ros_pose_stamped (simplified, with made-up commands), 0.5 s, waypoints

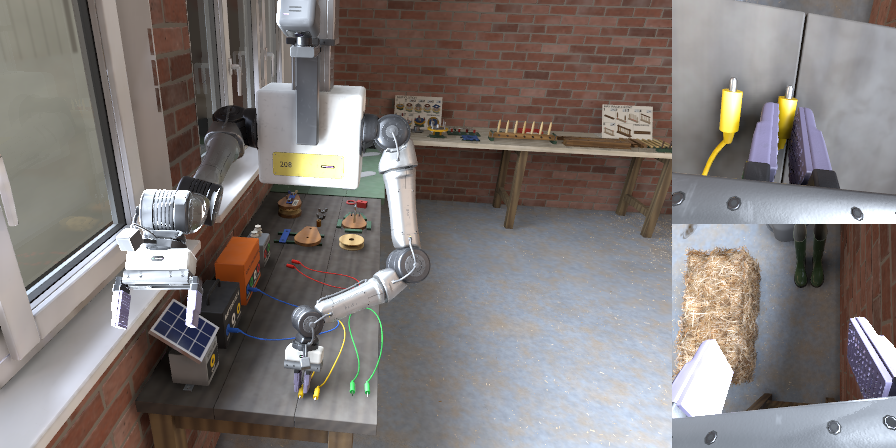R 825 -115 491, 70 12 -71, 18 -98 1, 94. L 449 42 18, 39 -1 -92, -3 -100 0, 13. Base. Camera 1369 198 919, -91 -8 -42, -10 99 3
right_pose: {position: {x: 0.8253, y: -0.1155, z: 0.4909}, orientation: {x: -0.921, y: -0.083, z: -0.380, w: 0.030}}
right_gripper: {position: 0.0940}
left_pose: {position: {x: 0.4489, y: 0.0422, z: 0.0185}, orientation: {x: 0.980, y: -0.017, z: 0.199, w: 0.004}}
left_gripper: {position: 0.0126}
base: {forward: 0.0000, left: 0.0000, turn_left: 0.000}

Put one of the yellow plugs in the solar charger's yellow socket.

right_pose: {position: {x: 0.8252, y: -0.1156, z: 0.4909}, orientation: {x: -0.921, y: -0.083, z: -0.380, w: 0.030}}
left_pose: {position: {x: 0.4481, y: 0.0347, z: 0.0517}, orientation: {x: 0.979, y: -0.048, z: 0.200, w: 0.010}}
left_gripper: {position: 0.0000}
base: {forward: -0.0002, left: 0.0000, turn_left: 0.000}
